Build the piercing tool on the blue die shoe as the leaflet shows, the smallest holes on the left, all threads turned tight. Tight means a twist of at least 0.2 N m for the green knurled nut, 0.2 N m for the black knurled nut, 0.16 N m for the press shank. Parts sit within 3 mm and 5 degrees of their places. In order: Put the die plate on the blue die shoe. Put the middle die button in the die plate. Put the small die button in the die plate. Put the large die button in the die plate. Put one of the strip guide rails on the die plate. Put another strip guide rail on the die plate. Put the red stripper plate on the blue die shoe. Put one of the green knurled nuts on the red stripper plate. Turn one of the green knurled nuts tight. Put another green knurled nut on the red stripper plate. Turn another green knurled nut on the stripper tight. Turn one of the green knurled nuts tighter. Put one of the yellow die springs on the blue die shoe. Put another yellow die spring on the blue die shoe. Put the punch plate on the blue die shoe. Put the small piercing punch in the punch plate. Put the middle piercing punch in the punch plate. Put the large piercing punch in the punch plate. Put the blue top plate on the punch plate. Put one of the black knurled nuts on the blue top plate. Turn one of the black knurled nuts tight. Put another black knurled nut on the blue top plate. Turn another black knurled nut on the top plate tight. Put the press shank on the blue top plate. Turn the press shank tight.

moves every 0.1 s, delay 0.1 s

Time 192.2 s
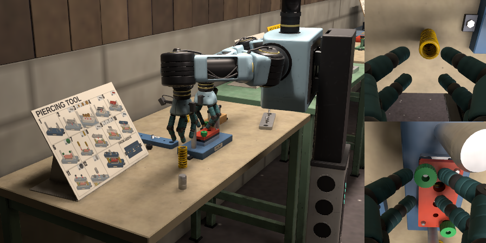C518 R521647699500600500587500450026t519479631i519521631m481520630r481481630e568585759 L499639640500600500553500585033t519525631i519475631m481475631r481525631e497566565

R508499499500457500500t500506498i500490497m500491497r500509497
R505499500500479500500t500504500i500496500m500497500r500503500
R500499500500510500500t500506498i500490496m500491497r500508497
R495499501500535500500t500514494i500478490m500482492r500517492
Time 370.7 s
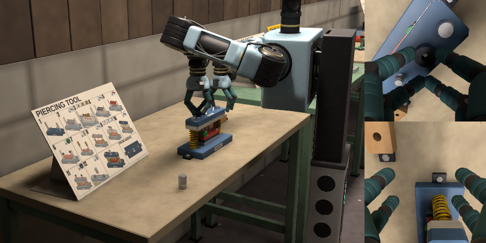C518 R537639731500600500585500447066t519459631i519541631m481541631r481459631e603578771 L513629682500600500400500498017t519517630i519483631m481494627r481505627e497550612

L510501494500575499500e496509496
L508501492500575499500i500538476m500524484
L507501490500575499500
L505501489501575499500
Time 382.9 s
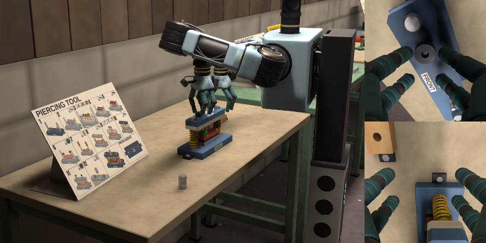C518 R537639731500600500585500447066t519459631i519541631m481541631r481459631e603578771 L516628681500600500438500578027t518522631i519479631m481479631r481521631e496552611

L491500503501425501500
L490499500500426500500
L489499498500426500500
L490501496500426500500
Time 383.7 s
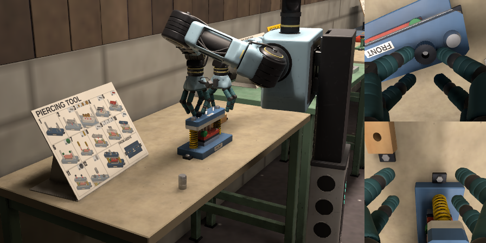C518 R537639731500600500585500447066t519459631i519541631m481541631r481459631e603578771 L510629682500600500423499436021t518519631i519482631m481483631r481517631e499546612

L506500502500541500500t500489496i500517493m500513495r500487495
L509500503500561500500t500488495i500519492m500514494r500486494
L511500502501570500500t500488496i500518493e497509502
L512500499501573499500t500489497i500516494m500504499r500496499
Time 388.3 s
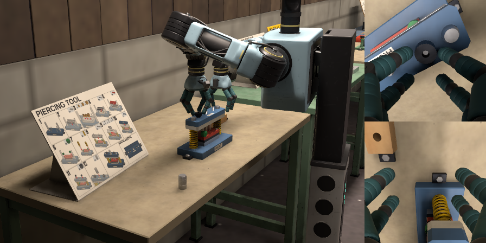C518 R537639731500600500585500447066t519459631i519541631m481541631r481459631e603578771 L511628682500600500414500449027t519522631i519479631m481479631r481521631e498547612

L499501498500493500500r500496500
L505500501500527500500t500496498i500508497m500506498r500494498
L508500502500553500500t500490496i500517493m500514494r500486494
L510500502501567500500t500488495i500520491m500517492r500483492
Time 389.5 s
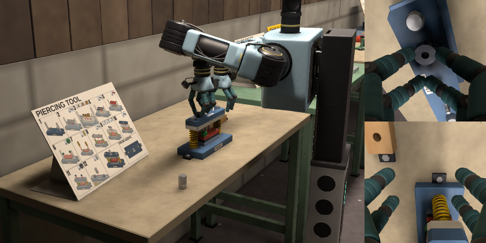C518 R537639731499600500585500447066t519459631i519541631m481541631r481459631e603578771 L517629681500600500448500585019t519517630i519482631m481494627r481507627e496552611

L501500487501575500500t500493498i500513496m500499500r500501500
L499500487501575500500t500494498i500512496
L496500488500575499500i500510497m500498501r500502501
L494500489500574499500t500495498m500498501r500502501e497507490
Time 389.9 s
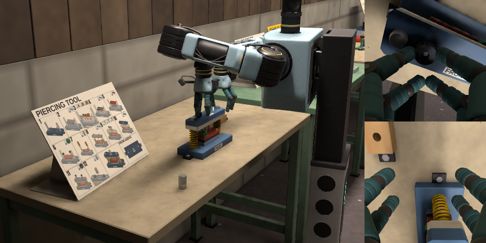C518 R537639731499600500585500447066t519459631i519541631m481541631r481459631e603578771 L517629677500600501528499596019t519518631i519482631m481493627r481508627e494555607

L492500491500574500500m500499501
L491500493500574500500t500494498
L492500495500562500500t500492498i500512496m500502499r500499499
L494500497500540499500m500503499r500497499
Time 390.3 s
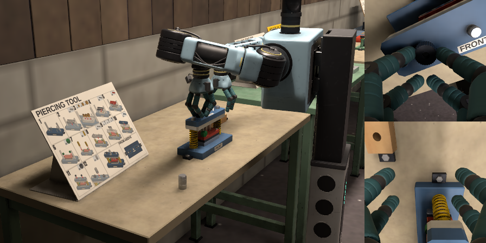C518 R537639731500600500585500447066t519459631i519541631m481541631r481459631e603578771 L515629675500600500584500554020t518518630i519482631m481491628r481509628e493557604

hold
L499500499500507500500r500499500
Lt500493498i500511496m500499500
Li500510496r500501500
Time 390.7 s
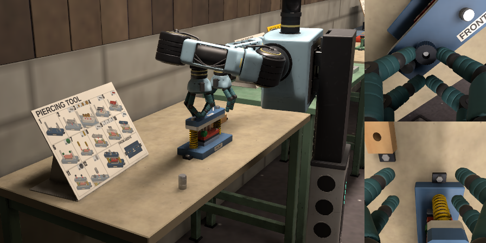C518 R537639731500600500585500447066t519459631i519541631m481541631r481459631e603578771 L514629674501600500598499522019t518518631i519483631m481493628r481508628e493558602

Lt500495499i500507498
L500499500t500498499i500502499
L501498500500496500500t500501500i500499500
L504497501500477500500t500503500i500497500m500497500r500503500
L507497502500455500500t500503500i500497500
L509497504500438501500r500503500e503491508
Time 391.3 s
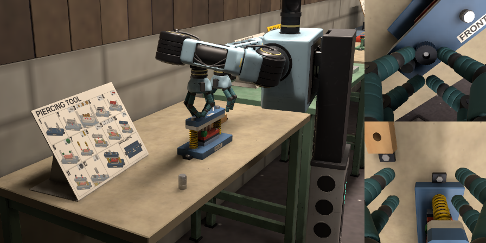C518 R537639731500600500585500447066t519459631i519541631m481541631r481459631e603578771 L514629674500600500597500524022t518520631i519481631m481492628r481509628e493558603

L509498505500430501500t500499500m500493501r500506501e504489510
L507499507500427501500t500499500i500499500m500492502r500508502
L506500508500425501500m500492503r500508503
L503500509500425500500m500494502
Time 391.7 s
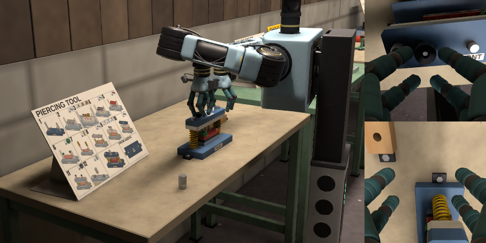C518 R537639731500600500585500447066t519459631i519541631m481541631r481459631e603578771 L516628676500600500563500578026t518522631i519479631m481487628r481514628e494555606

L501499509500425500500m500496501r500504501
L499499510500426501500r500502501
L497499509500426501500e506490512
L495499508500426501500
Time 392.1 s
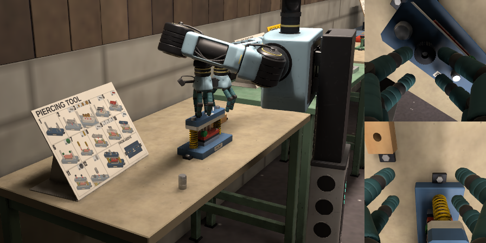C518 R537639731500600500585500447066t519459631i519541631m481541631r481459631e603578771 L517628679500600500485500599027t518521631i519478631m481480631r481520631e495553609

L493499506500425501500m500499500
L492500505500425501500
L491500503500426501500
L490500501501426501500
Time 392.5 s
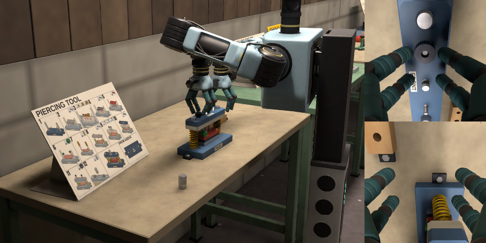C518 R537639731500600500585500447066t519459631i519541631m481541631r481459631e603578771 L515628682500600500417500556027t518521631i519478631m481479631r481521631e497550612

L490500498501426501500
L490501496500425500500e505488500
L491502495500429500500t500495500i500505500m500504500r500495500
L493502495500449500500
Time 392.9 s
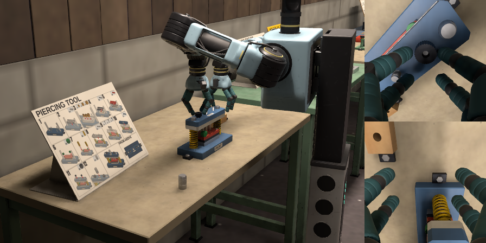C518 R537639731500600500585500447066t519459631i519541631m481541631r481459631e603578771 L512628683500600500406500467027t518521631i519478631m481478631r481521631e498547612

L497501497500475500500t500499500m500504500
L502501499500511500500t500497499i500505498m500504499r500495498
L506500502500541500500t500491497i500514495m500511496r500488495
L509500503500561500500t500487495i500520492m500517493r500482492
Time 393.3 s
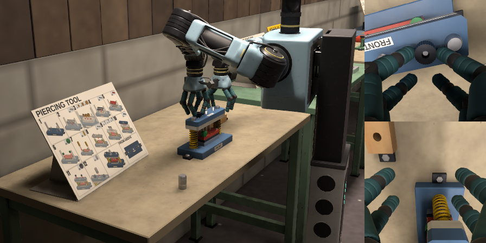C518 R537639731500600500585500447066t519459631i519541631m481541631r481459631e603578771 L510629682500600500425500434021t518519631i519481631m481483630r481516631e499545612

L511500501500570500500i500518492m500513494r500487494
L512500499501573500500t500488496i500518493m500507497r500493497
L512500497501574499500t500490497i500516494m500503499r500497499
L511500495500575499500t500491497i500514495m500501500r500499500
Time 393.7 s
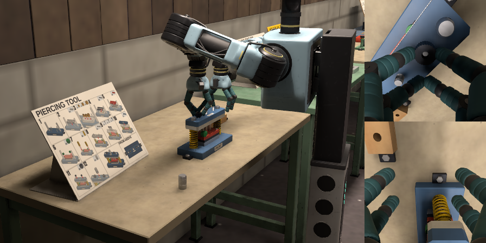C518 R537639731500600500585500447066t519459631i519541631m481541631r481459631e603578771 L513629683499600500400499499019t518517630i519482631m481493627r481505626e498548613

L510499493500575500500i500513495e496508496
L508500491500575500500t500492498i500512496m500500501r500500501e496507494
L507500490501574500500t500493498i500511496m500499500r500501500e496507493
L504500488500574499500m500499500r500501500
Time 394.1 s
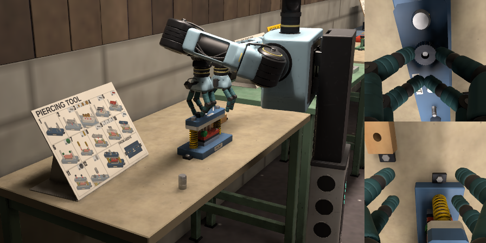C518 R537639731500600500585500447066t519459631i519541631m481541631r481459631e603578771 L516629682500600500432500573019t518517631i519482631m481492628r481506627e496551611

L502500488500574499500t500494499i500510497m500498501r500502501
L500500487500574499500t500495499i500509497m500498501r500502501
L498500488500574499500
L495500488500575500500i500508498m500498501r500502501e496507488
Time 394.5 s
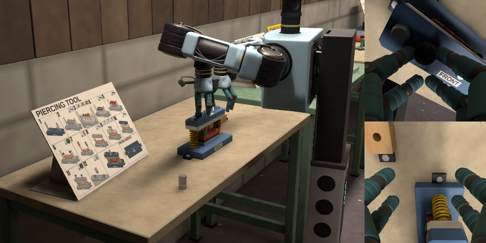C518 R537639731499600500585500447066t519459631i519541631m481541631r481459631e603578771 L518629678500600500507500600020t518518631i519482631m481490628r481508628e495554608

L493500490500575500500t500496499i500507498m500497501r500503501e497505490
L492500491501575500500i500506498m500497501r500503501
L491500493500570499500m500497501r500503501
L493500496500551499500
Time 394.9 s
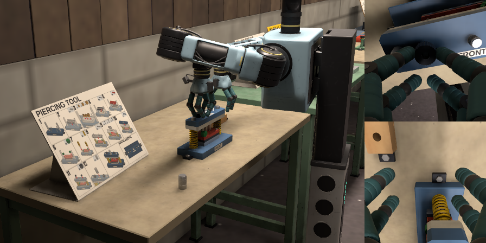C518 R537639731499600500585500447066t519459631i519541631m481541631r481459631e603578771 L516629675500600500578500562020t518518631i519482631m481488629r481510629e493556604

L496500498500529500500m500499500r500501500
Lt500495498i500507498m500501499r500499499
Lm500502499
L500500499500501500500t500494498i500509497m500502499r500498499
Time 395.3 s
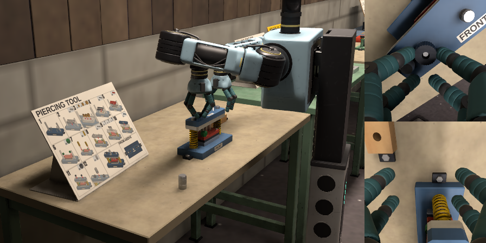C518 R537639731500600500585500447066t519459631i519541631m481541631r481459631e603578771 L514629674500600500597500523020t518518631i519482631m481486630r481512629e493558603

Lt500492498i500512497m500505499r500495499
Lt500491497i500514496m500506498r500494498
hold
Lt500495499i500507498m500501500r500499500
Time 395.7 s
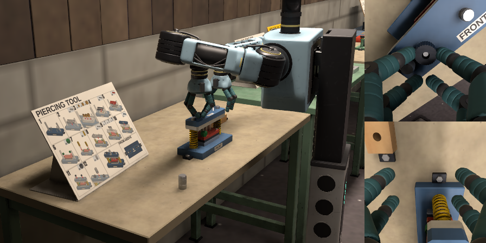C518 R537639731500600500585500447066t519459631i519541631m481541631r481459631e603578771 L514629674500600500598500521019t518518631i519483631m481491628r481507628e493558603

L500498499t500501500i500499500m500497501r500503501
L502498500500487500500t500502500i500497500m500495501r500505501
L505497501500465500500t500503500i500496500m500494501r500506501
L508497503500445500500
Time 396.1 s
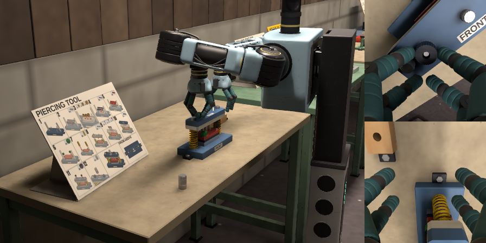C518 R537639731500600500585500447066t519459631i519541631m481541631r481459631e603578771 L514629674500600500597500524023t518520631i519481631m481490628r481509628e493558603

L509498505500433501500i500499500m500497500e503491508
L509498506500428501500m500497501r500504501e504490511
L507499508500426501500m500495501r500506501e505490513
L505500509500426500500m500495502r500507502e505491513
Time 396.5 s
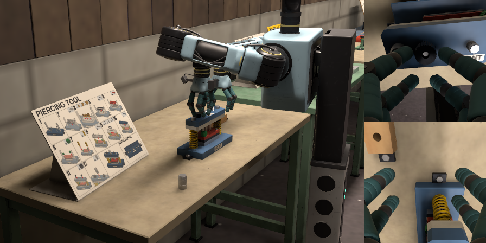C518 R537639731500600500585500447066t519459631i519541631m481541631r481459631e603578771 L516628676500600500562500578027t518522631i519479631m481485629r481513629e494556605

L502500509500426500500m500496502
L500499510500426500500m500497501r500504501
L498499509500425501500
L496499508500425501500
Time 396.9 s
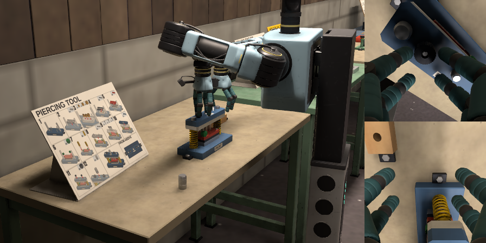C518 R537639731500600500585500447066t519459631i519541631m481541631r481459631e603578771 L517628680500600500475500597027t518522631i519479631m481480631r481520631e495553609

L494500507500426501500m500499500
L492500506500426501500
L491499504500426501500e505490506
L490499502500426501500e505489504
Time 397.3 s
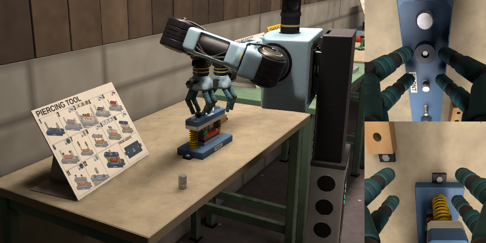C518 R537639731500600500585500447066t519459631i519541631m481541631r481459631e603578771 L515628682500600500412500547027t518522631i519479631m481479631r481521631e497550612

L490499500500425500500e505488502
L490500497500425500500
L490502495500425501500
L492503494500438501500t500495500i500505500m500505500r500496501
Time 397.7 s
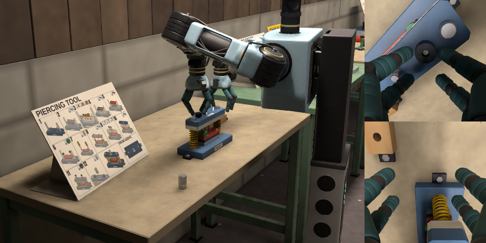C518 R537639731500600500585500447066t519459631i519541631m481541631r481459631e603578771 L512628683500600500403500476027t518522631i519479631m481479631r481521631e498547613

L495502496500461501500
L500501498500493500500t500497499i500505499m500504499r500497499
L504500501501527500500t500492496i500514494m500512495r500488495
L508500503501553500500t500486494i500522490m500520491r500480491
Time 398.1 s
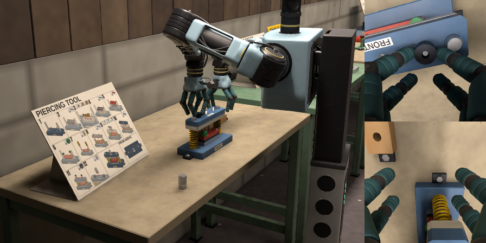C518 R537639731500600500585500447066t519459631i519541631m481541631r481459631e603578771 L510629682500600499427499432022t518519631i519481632m481483631r481518631e499544612

L510500502500567499500t500487495i500520491m500516493r500484493
L511500500500572500500t500487496i500520492m500509496
L512500498500574500500t500488496i500519492m500506498r500494498
L511499496500574500500t500489496m500505498r500495498
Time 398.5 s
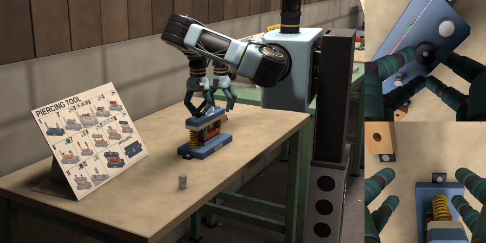C518 R537639731500600500585500447066t519459631i519541631m481541631r481459631e603578771 L513629683500600500400500499019t518517630i519483631m481494626r481506626e498548613

L510500494500575499500t500490497i500517494m500504499r500496499e496508496
L509500492500575499500t500491497i500516494m500502499r500498499
L507500490500575499500i500515494m500501499
L506500489501574499500t500492498i500514495m500501500r500499500
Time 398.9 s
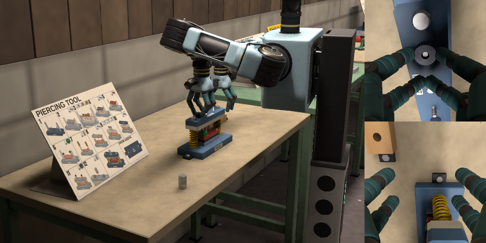C518 R537639731499600500585500447066t519459631i519541631m481541631r481459631e603578771 L516629682500600500432500573019t518518630i519482631m481494627r481507627e497551612

L503500488501574499500t500493498i500513495m500500501r500501500
L501500488500574500500
L499500488500574500500i500512496
L497500488500574500500t501494498i500511496m500499500r500501500e496506488
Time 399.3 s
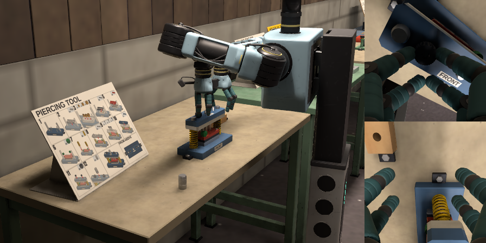C518 R537639731499600500585500447066t519459631i519541631m481541631r481459631e603578771 L518629678500600500507500600019t518518631i519482631m481493628r481508627e495554608

L494500489500575499500e496506487
L492500491500575499500e497506490
L491500492500575499500
L492500495500562500500t500493498i500512496m500501499r500499500
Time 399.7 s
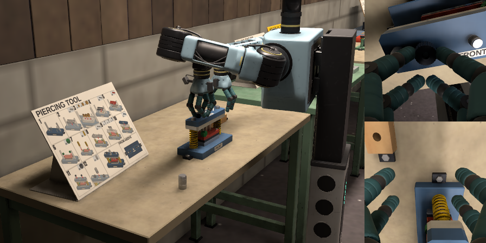C518 R537639731500600500585500447066t519459631i519541631m481541631r481459631e603578771 L516629675501600500578500562020t519518631i519482631m481492628r481509628e493556605

L494500497501540500500t500492498i500513496r500498500
Li500513495m500502499
hold
Li500512496m500501500
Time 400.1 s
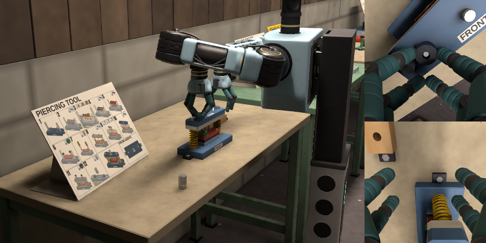C518 R537639731500600500585500447066t519459631i519541631m481541631r481459631e603578771 L514629674500600500597500523020t519519631i519483631m481493627r481508628e493558602

hold
Lt500495498i500508497m500499500r500501500
L501499500t500498500i500503499m500500499r500501500
L501498500500495500500t500501500i500499500m500499500
L504497501500477500500t500503500i500497500m500497500r500503500
L506496502500456500500t500504500i500496500m500495501r500504501
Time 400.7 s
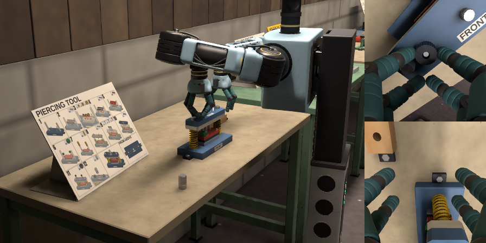C518 R537639731500600500585500447066t519459631i519541631m481541631r481459631e603578771 L514629674500600500598500522021t519519631i519482631m481493627r481508628e493558602

L509497504500440500500
L509498505500433501500t500501500m500493502r500508502e504490510
L508499507500430501500m500491502r500509502e504490511
L506500508500429500500m500492503r500508502e505490513
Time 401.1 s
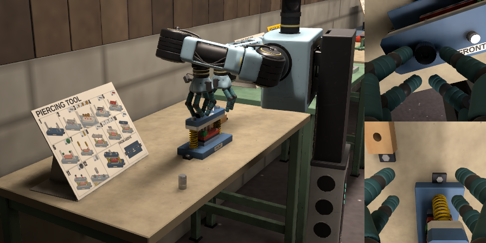C518 R537639731500600500585500447066t519459631i519541631m481541631r481459631e603578771 L516628676500600500571499570029t519523631i519478631m481487628r481513629e493556604

L504500508500428500500m500494502r500506501
L502500509500428500500m500496501
L499499509500428500500
L497499509500428501500
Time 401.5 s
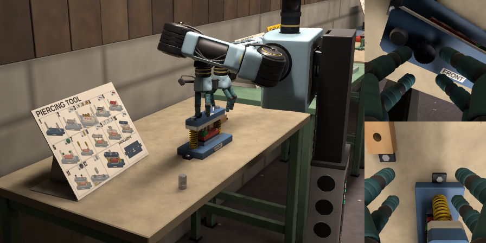C518 R537639731500600500585500447066t519459631i519541631m481541631r481459631e603578771 L517629679500600500500500600029t519523631i519478631m481479631r481521631e495553608

L496499508500428501500m500499500
L494500507500428501500
L492501505500428500500e505491507
L492503503500432500500
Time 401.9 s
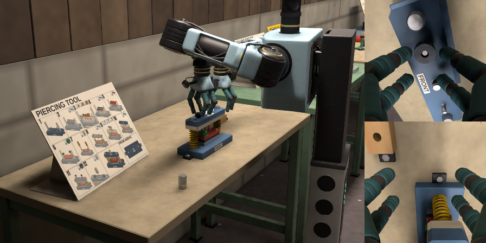C518 R537639731500600500585500447066t519459631i519541631m481541631r481459631e603578771 L516629682500600500428500570029t519523631i519478631m481478631r481522631e496551611

L494503502500450500500
hold
L499500499
hold
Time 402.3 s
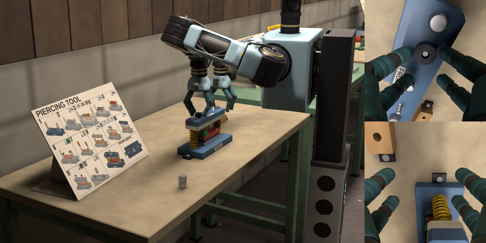C518 R537639731500600500585500447066t519459631i519541631m481541631r481459631e603578771 L514629683500600500402500519029t519523631i519478631m481478631r481522631e498549613

hold
hold
Lt500488500i500511500m500511500r500489500
Lt500496499i500506499m500505499r500495499
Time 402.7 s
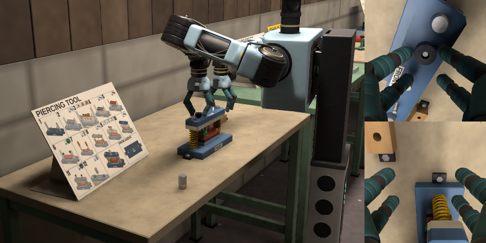C518 R537639731500600500585500447066t519459631i519541631m481541631r481459631e603578771 L514629683500600500401500513029t519523631i519478631m481478631r481522631e498548613

Lt500488496i500519493m500519494r500482494
Lt500480490i500531483m500528485r500472485
Lt500475486i500538476m500532479r500468479
Lt500476487i500537477m500523484r500477484
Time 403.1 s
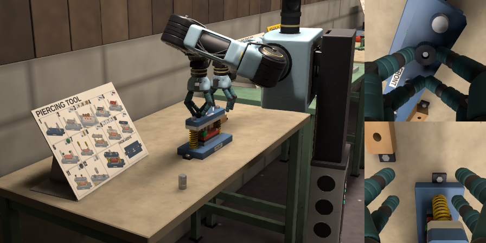C518 R537639731500600500585500447066t519459631i519541631m481541631r481459631e603578771 L514630683500600500401500513018t519517630i519483631m481495626r481505626e498549613

Lt500475487i500539476m500524484r500476484
Lt500475488
L502499498500507501500
L504499498500521500500
L505499497500534500500
L506499496500543500500
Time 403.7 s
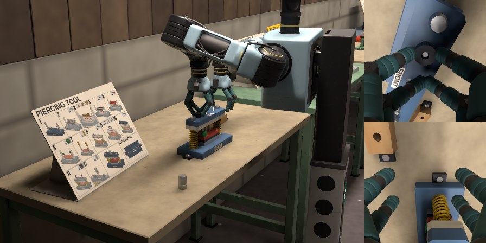C518 R537639731500600500585500447066t519459631i519541631m481541631r481459631e603578771 L514630683500600500402500521017t519517630i519483631m481495626r481505626e498549613

L506499495501546500500
L506499494501547500500
L505499494500539500500
L503499495500525500500
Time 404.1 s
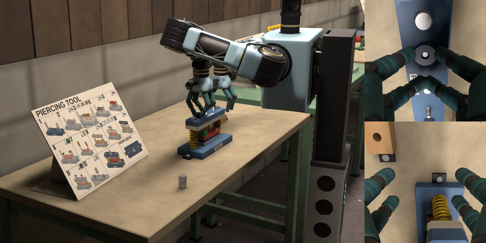C518 R537639731500600500585500447066t519459631i519541631m481541631r481459631e603578771 L516630682500600500423500564017t519516630i519483631m481495626r481505626e496551611

hold
hold
hold
hold
